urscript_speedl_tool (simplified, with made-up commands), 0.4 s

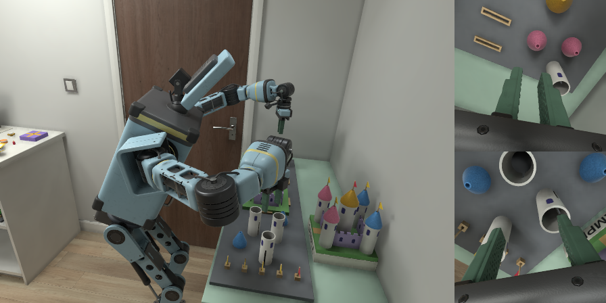R 178 535 801, 1 100 0, 71 -1 71, 61. L 296 457 1354, 0 100 0, -3 0 100, 19. Base. Camera 1570, 2 40 92, 100 -5 0

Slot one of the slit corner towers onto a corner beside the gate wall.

right: speedl(in_tool([-0.106, -0.137, 0.019, 0.01, 0.01, 0.23]), a=5)
right: rq_move(115)
left: speedl(in_tool([0.000, 0.000, 0.000, 0.00, 0.00, 0.00]), a=5)
left: rq_move(210)
set_base([0.000, 0.000, 0.000])
